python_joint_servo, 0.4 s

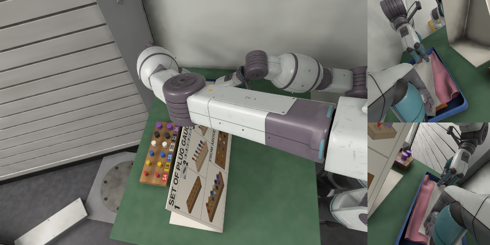R joints 28 14 -40 110 13 -80 18, 574 53 26, -3 -2 -100, 89 46 -3, 0, tips 30 54 100, 26 60 154, 8 54 93. L joints 85 19 -103 42 126 -86 -123, 748 146 30, -1 0 -100, 75 66 0, 0, tips 30 -54 100, 26 -59 153, 8 -55 93. Torso joints 554. Base. Camera 122 564 945, 47 -27 -84, -68 -72 -14
right.servo_j([0.495, 0.251, -0.696, 1.914, 0.226, -1.394, 0.314])
right.gripper.move(0.000)
right.move_thumb(0.030, 0.054, 0.100)
right.move_index(0.026, 0.060, 0.154)
right.move_middle(0.008, 0.054, 0.093)
left.servo_j([1.485, 0.336, -1.791, 0.730, 2.206, -1.509, -2.144])
left.gripper.move(0.000)
left.move_thumb(0.030, -0.054, 0.100)
left.move_index(0.026, -0.059, 0.153)
left.move_middle(0.008, -0.055, 0.093)
torso.move(0.554)
base.move(0.000, 0.000, 0.000)

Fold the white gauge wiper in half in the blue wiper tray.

right.servo_j([0.495, 0.251, -0.696, 1.911, 0.225, -1.392, 0.314])
right.move_index(0.025, 0.066, 0.155)
right.move_middle(0.008, 0.054, 0.094)
left.servo_j([1.482, 0.319, -1.787, 0.691, 2.205, -1.523, -2.160])
left.move_thumb(0.030, -0.055, 0.100)
left.move_index(0.026, -0.058, 0.152)
left.move_middle(0.009, -0.054, 0.094)
